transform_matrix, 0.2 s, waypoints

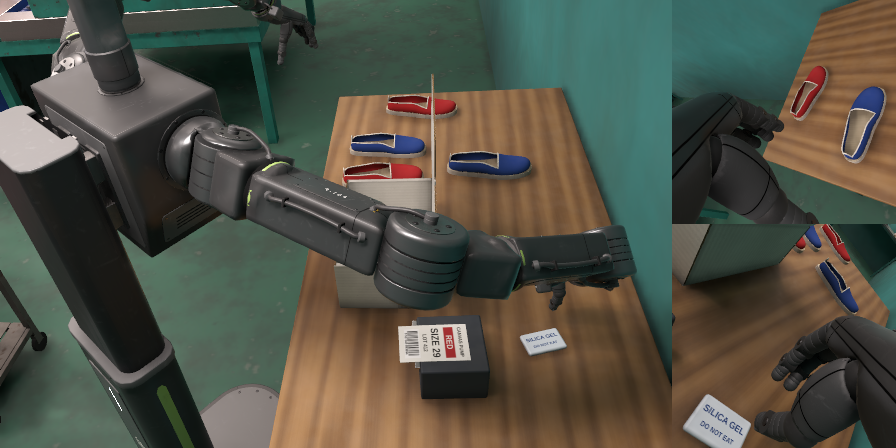R 406 -542 127, 0 0 -100, 57 82 1, 28, tips 13 19 105, 18 59 106, 4 59 105, -10 57 102, -23 61 92. L 524 161 332, 0 0 -100, -100 0 0, 81, tips 13 10 103, 18 -89 104, 3 -90 105, -11 -90 102, -24 -88 86. Base. Camera -281 -843 895, 50 59 -64, 70 -70 -10
right matrix: -0.819 0.574 0.004 0.406 0.574 0.819 0.005 -0.542 -0.001 0.006 -1.000 0.127; gripper: 0.028; thumb: 0.013 0.019 0.105; index: 0.018 0.059 0.106; middle: 0.004 0.059 0.105; ring: -0.010 0.057 0.102; little: -0.023 0.061 0.092
left matrix: 0.000 -1.000 -0.002 0.524 -1.000 0.000 0.001 0.161 -0.001 0.002 -1.000 0.332; gripper: 0.081; thumb: 0.013 0.010 0.103; index: 0.018 -0.089 0.104; middle: 0.003 -0.090 0.105; ring: -0.011 -0.090 0.102; little: -0.024 -0.088 0.086
base: 0.000 0.000 0.000

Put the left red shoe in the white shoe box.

right matrix: -0.819 0.574 0.004 0.407 0.574 0.819 0.004 -0.543 -0.001 0.006 -1.000 0.089; gripper: 0.062; thumb: 0.013 0.002 0.105; index: 0.018 0.077 0.105; middle: 0.004 0.077 0.105; ring: -0.010 0.077 0.103; little: -0.023 0.078 0.090
left matrix: 0.000 -1.000 -0.001 0.524 -1.000 0.000 -0.001 0.161 0.001 0.001 -1.000 0.332
